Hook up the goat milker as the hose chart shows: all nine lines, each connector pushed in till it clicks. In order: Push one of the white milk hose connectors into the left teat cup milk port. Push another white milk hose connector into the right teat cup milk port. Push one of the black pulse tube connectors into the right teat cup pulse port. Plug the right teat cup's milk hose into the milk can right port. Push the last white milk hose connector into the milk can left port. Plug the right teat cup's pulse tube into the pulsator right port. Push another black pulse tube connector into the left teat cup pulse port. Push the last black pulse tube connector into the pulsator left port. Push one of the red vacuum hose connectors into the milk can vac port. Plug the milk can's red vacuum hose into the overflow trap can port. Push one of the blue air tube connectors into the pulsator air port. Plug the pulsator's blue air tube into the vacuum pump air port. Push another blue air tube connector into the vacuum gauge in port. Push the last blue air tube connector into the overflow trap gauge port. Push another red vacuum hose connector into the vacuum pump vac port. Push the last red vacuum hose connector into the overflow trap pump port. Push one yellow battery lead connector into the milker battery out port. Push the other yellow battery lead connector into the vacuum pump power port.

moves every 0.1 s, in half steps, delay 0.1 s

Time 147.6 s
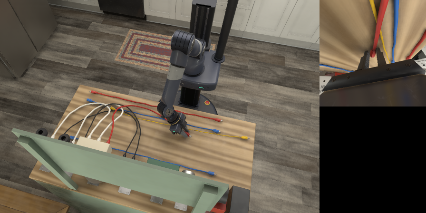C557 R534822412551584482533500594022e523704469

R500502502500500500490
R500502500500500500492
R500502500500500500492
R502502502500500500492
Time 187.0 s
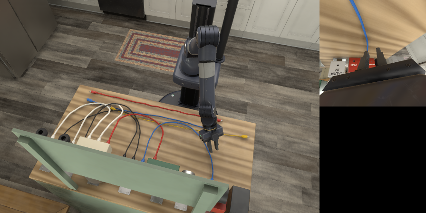C557 R566808385525584451589500546024e549696472

R517504564500450500500
R517504564500450500500
R515506566500450500500
R515506566500450500500
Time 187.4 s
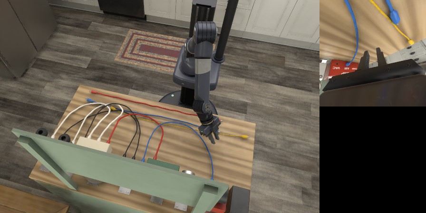C557 R570809399541584464565500576024e547695475

R515506566500452500500
R513504558500458500500
R511502548500466500500
R509502538500480500500
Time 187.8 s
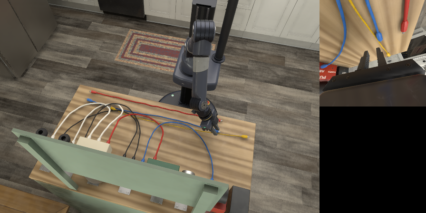C557 R574810412551584480536501593024e546694476

R507502528502490500500
R504502516
hold
hold
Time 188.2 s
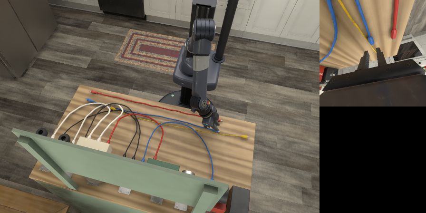C557 R575811416552584484529500596024e546693477

R498498502
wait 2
R500502502498502500496
R500514504498506500500
R500526504500510500500
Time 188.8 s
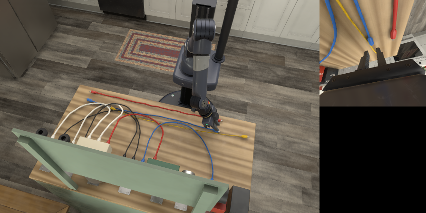C557 R575812417551584483531500595020e546694476

R500530502
R500528502
R498522502
R498512502
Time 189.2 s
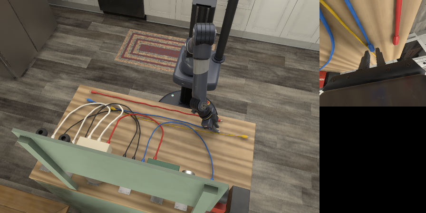C557 R575819417551584482534500594020e546696472

R502506508
R504500514
R504498518
R504500518
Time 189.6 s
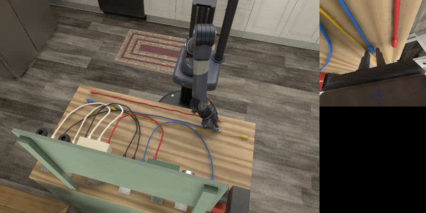C557 R576819419551584482534500594020e547696473

R504506514
R502508508
R500510504500500498500
R500510502
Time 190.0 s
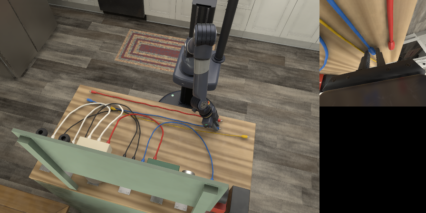C557 R577821421551584482534500594020e547697472

R498506500
hold
hold
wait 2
R498502500500500502481
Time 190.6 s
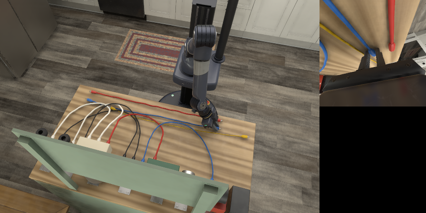C557 R577822421552584482534500594019e547697471

hold
hold
hold
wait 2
R504476502498502500500
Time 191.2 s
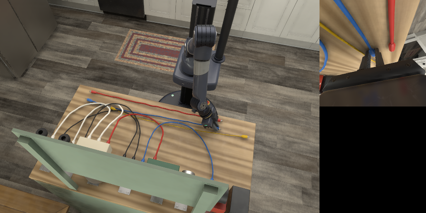C557 R577822421551584482534500594016e547697471

R508446504500504500500
R512412510500510500500
R516390510500514500500
R518380512500518500500
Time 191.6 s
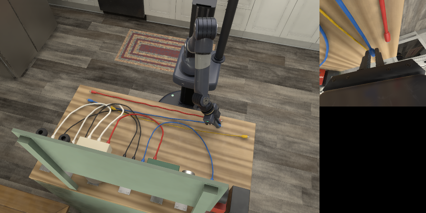C557 R579808422550584478540500592016e549687487

R518380512502520500500
R518380510500522500500
R518380510500522500500
R516380510500522500500
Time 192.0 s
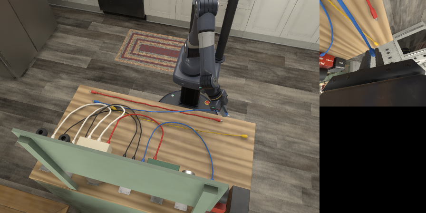C557 R583781423546584470553501585016e549679511

R516380510502522498500
R516380508500522498500
R516382508498522496500
R518380510490522488500
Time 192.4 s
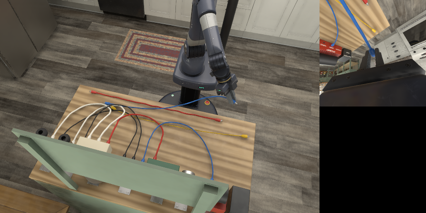C557 R587754425541583463567501574016e548678528

R518378510482522482500
R518378510480522480500
R518378508478522480500
R518376508476522483500
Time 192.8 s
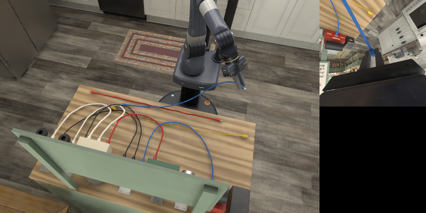C557 R592727427543572445579500562016e543679543

R510386502478522484500
R484440478488522492500
R455506453500522500500
R443558441510524504500
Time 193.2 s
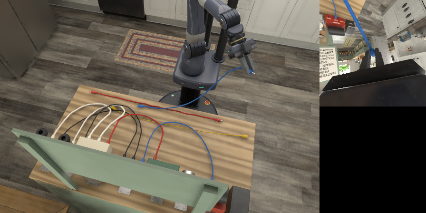C557 R591709424538561430588500548016e542680545

R439584443518524508500
R437596445522524510500
R437598445522524510500
R439596447522522508500
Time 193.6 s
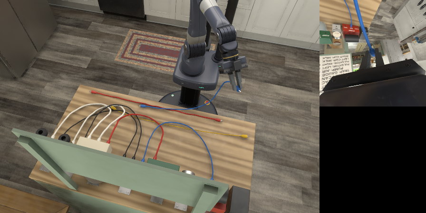C557 R578728412522572434595499531016e547678531

R439598447522522506500
R439596447520522506500
R439594447516522504500
R441592449508522502500
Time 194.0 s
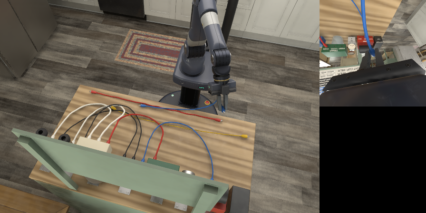C557 R565750400509582444599500515016e549679512

R441592449502524500500
R441590449498522500500
R441592447498522502500
R441592449498522500500
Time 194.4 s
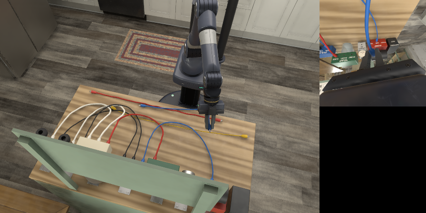C557 R551771388499584445600500498016e549684494

R441592447500522500500
R441588445500522500500
R443582441498522502500
R453558435498516502500
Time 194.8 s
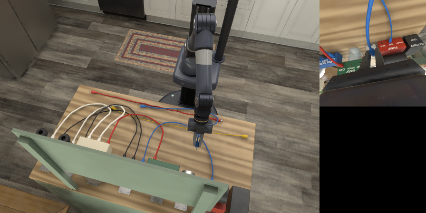C557 R539791376490584447598500481016e546695475

R464532433498510500500
R477514447
R487502466498502500500
R496496486
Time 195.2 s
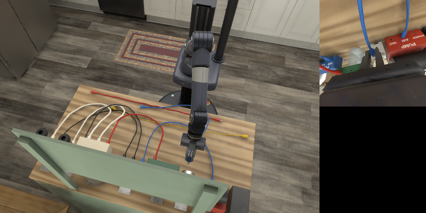C557 R532799363486584447597500475016e544703465

R498496496
hold
hold
hold
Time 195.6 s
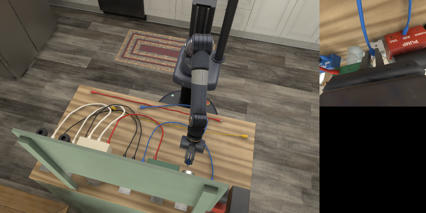C557 R531799361486584447597500474016e544703464

hold
hold
hold
hold
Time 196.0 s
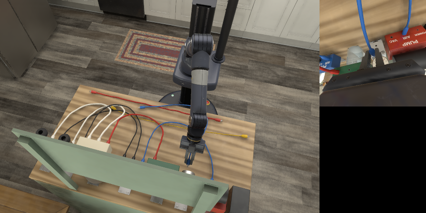C557 R531798361486584447597500474016e544703464

R502512502
R506530500
R508542498
R508546494
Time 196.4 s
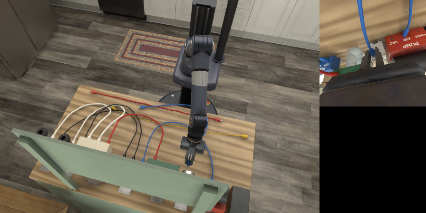C557 R532803361486584447597500474016e544706462

R504540490
R502532488
R500518488
R498508488
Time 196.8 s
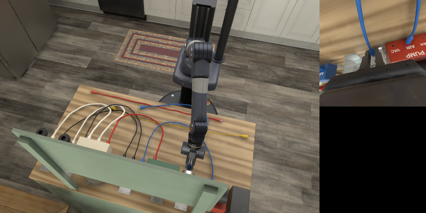C557 R533812358486584447597500474016e544711457

R496500488
R496498488
R496498486
R494498486
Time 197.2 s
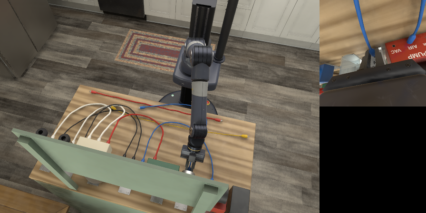C557 R533812355486584447597500474016e544714455

R494496486
R494498482
R494498480496500500500
R494498480494500502500
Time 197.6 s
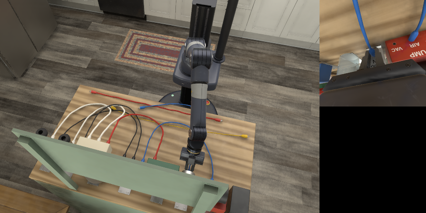C557 R532812352486584448597500474016e544716454

R494498480498500500500
R496496488504500498500
R498498492500498498500
R500498496494498500500
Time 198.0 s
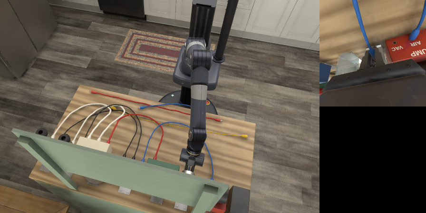C557 R532812351486585449597500474016e543717453

R500498498
hold
hold
R500498502500500500500
hold
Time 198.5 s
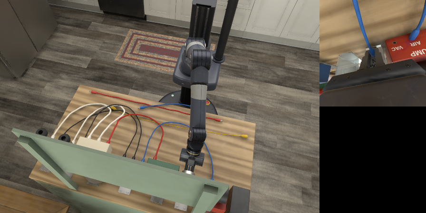C557 R532812351486584448597500474016e543716453

hold
hold
R500498502500500500510
R500498502500500500508
hold
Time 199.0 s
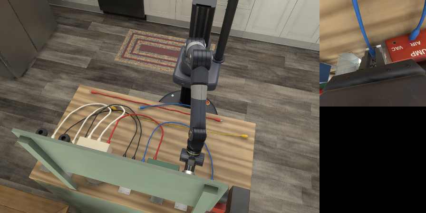C557 R532812351486584448597500474024e544716453

R498498502
R500492508498500500500
R502474522
R501450544498502500500
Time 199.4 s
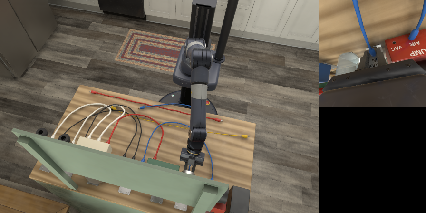C557 R532810353486584447597500474024e544713455

R492430568500508500500
R478426587500516500500
R460440601500528500500
R444462607502536500500
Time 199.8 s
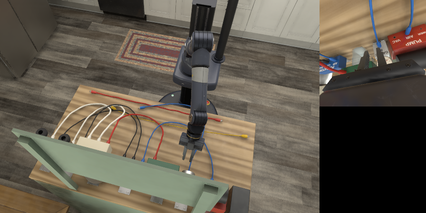C557 R528796371480583449593500462024e544698471

R434480607502538500500
R428490610500538500500
R426494610500538502500
R424496610502540502500
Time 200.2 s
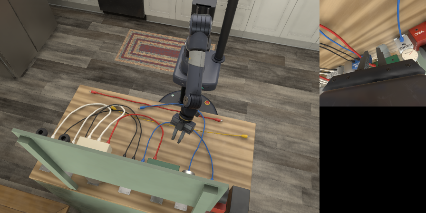C557 R513793394466583456579499439024e542689484

R424506608502540500500
R424520606500538500500
R426532606500538500500
R430538602502538500500
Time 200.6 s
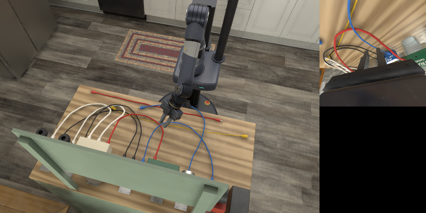C557 R497796417456584468558499419024e538685492

R428538604502540502500
R426534604500540502500
R428526604500538502500
R432524600502536500500
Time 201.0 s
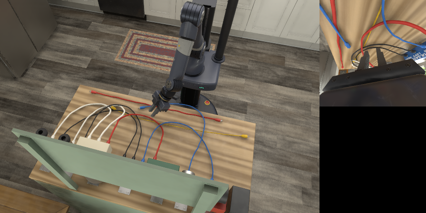C557 R481804440448584482532500405024e532685495

R442528583500530500500
R453530565500524502500
R471524543500514502500
R485516524502506500500
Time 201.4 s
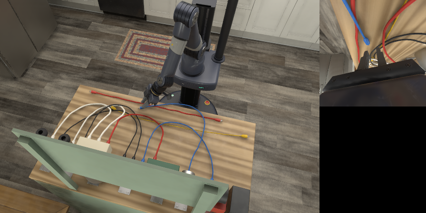C557 R471810454446584491515499401024e526687494

R492506512
R496500504
R498500502
hold
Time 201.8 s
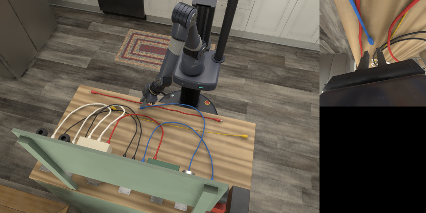C557 R470811455446584492514500401024e525687494

hold
hold
hold
R502500500
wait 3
R502516502500500494500
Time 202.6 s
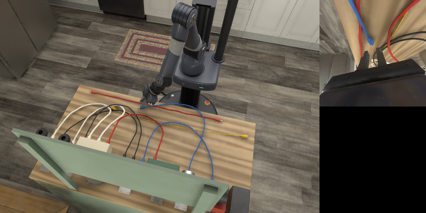C557 R470811455446584492514500401024e525687494

R504534502502498488500
R504540500502498488500
R502540500502498492500
R502532500500498494500
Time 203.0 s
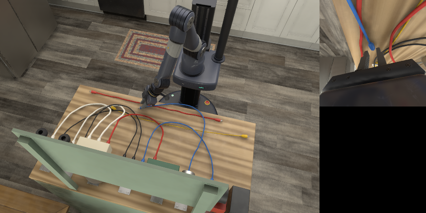C557 R471818455452588493515500401024e520691489

R500520502
R500510502
hold
hold
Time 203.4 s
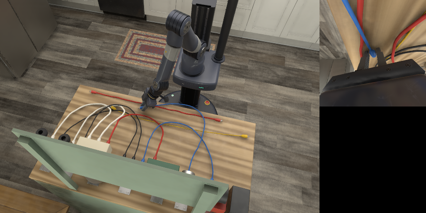C557 R471822455454589492516500401023e518692488

hold
hold
R500500500500500500476
hold
hold
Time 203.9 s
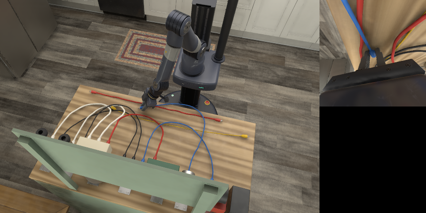C557 R471822455454588492516500401016e518692488

hold
R500486502
R502460500
R504426498500494500500
